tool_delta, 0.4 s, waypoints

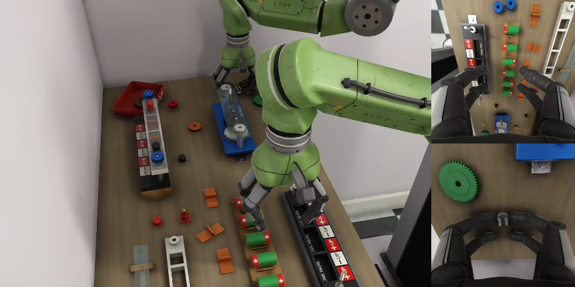R 39 685 1002, -1 100 0, -99 -1 -16, 17, tips 18 -16 131, 18 17 131, -18 17 131, -18 -17 130. L 86 533 442, 0 100 0, -99 0 -17, 55, tips 18 36 146, 18 -36 146, -18 -36 147, -18 36 146. Base. Camera 683, -2 66 75, 100 3 0

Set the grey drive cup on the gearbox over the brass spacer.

R500500500500500500501t500498500i500500500m500492500r500508500 L500500500500500500501t500500500m500500500 B500500500
